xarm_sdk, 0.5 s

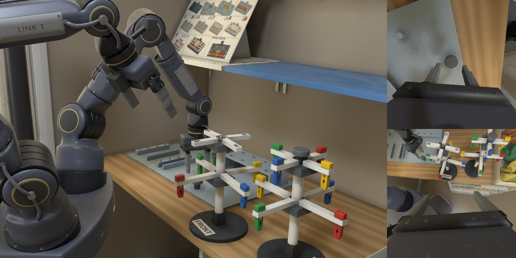R 308 -134 405, 38 41 -83, 73 -68 0, 110. L 408 337 82, 0 0 -100, -96 -29 0, 53. Base. Camera 405 -973 597, -1 96 -28, 100 1 2
right.set_servo_cartesian([307.6, -134.2, 405.0, -179.7, -33.6, 46.7])
right.set_gripper_position(850)
left.set_servo_cartesian([408.5, 336.7, 82.0, -180.0, 0.0, -73.3])
left.set_gripper_position(411)
base.move(0.0, 0.0, 0.0)

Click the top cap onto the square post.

right.set_servo_cartesian([307.6, -134.1, 405.0, -179.8, -33.6, 46.7])
left.set_servo_cartesian([409.3, 337.2, 42.1, -180.1, 0.1, -72.8])
base.move(0.1, -0.1, 0.0)
